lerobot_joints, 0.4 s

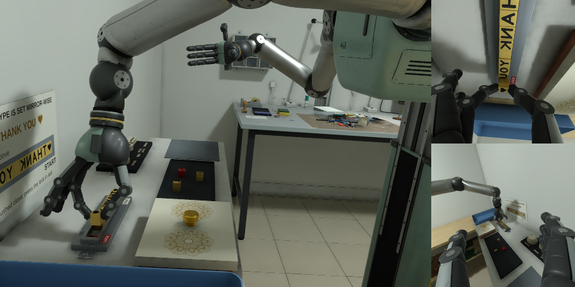R joints -15 48 40 120 -64 36 151, 454 -292 1124, 47 88 -7, 87 -47 -12, 126, tips 0 -75 145, 23 74 147, 0 74 147, -23 74 147. L joints 93 14 -123 59 -77 4 135, 650 256 857, 4 34 -94, -100 3 -3, 13, tips 0 17 144, 23 -78 145, 0 -14 146, -23 -77 145. Torso joints 738. Base. Camera 474 819 1152, -5 -96 -27, -100 3 7
{"right_j1.pos": -15.4, "right_j2.pos": 47.7, "right_j3.pos": 39.6, "right_j4.pos": 120.1, "right_j5.pos": -63.7, "right_j6.pos": 36.2, "right_j7.pos": 150.5, "right_grip.pos": 100, "right_thumb_x.pos": 0.0, "right_thumb_y.pos": -75.3, "right_thumb_z.pos": 145.1, "right_index_x.pos": 23.0, "right_index_y.pos": 73.6, "right_index_z.pos": 146.7, "right_middle_x.pos": 0.0, "right_middle_y.pos": 73.6, "right_middle_z.pos": 146.7, "right_ring_x.pos": -23.0, "right_ring_y.pos": 73.6, "right_ring_z.pos": 146.7, "left_j1.pos": 93.5, "left_j2.pos": 13.7, "left_j3.pos": -122.5, "left_j4.pos": 59.1, "left_j5.pos": -76.9, "left_j6.pos": 3.6, "left_j7.pos": 134.9, "left_grip.pos": 10, "left_thumb_x.pos": 0.0, "left_thumb_y.pos": 16.9, "left_thumb_z.pos": 144.2, "left_index_x.pos": 23.0, "left_index_y.pos": -77.5, "left_index_z.pos": 144.7, "left_middle_x.pos": 0.0, "left_middle_y.pos": -14.0, "left_middle_z.pos": 146.4, "left_ring_x.pos": -23.0, "left_ring_y.pos": -77.5, "left_ring_z.pos": 145.3, "t1.pos": 737.9, "forward.pos": 0.0, "left.pos": 0.0, "turn_left.pos": 0.0}

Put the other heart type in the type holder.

{"right_j1.pos": -15.4, "right_j2.pos": 47.6, "right_j3.pos": 39.6, "right_j4.pos": 120.2, "right_j5.pos": -63.7, "right_j6.pos": 36.2, "right_j7.pos": 150.5, "right_grip.pos": 100, "right_thumb_x.pos": 0.0, "right_thumb_y.pos": -75.3, "right_thumb_z.pos": 145.1, "right_index_x.pos": 23.0, "right_index_y.pos": 73.6, "right_index_z.pos": 146.8, "right_middle_x.pos": 0.0, "right_middle_y.pos": 73.6, "right_middle_z.pos": 146.8, "right_ring_x.pos": -23.0, "right_ring_y.pos": 73.6, "right_ring_z.pos": 146.8, "left_j1.pos": 91.8, "left_j2.pos": 13.0, "left_j3.pos": -122.8, "left_j4.pos": 57.4, "left_j5.pos": -75.8, "left_j6.pos": 3.2, "left_j7.pos": 134.6, "left_grip.pos": 0, "left_thumb_x.pos": 0.0, "left_thumb_y.pos": 10.0, "left_thumb_z.pos": 141.1, "left_index_x.pos": 23.0, "left_index_y.pos": -77.6, "left_index_z.pos": 144.6, "left_middle_x.pos": 0.0, "left_middle_y.pos": -2.9, "left_middle_z.pos": 141.5, "left_ring_x.pos": -23.0, "left_ring_y.pos": -77.4, "left_ring_z.pos": 145.3, "t1.pos": 737.9, "forward.pos": 0.0, "left.pos": 0.0, "turn_left.pos": 0.0}
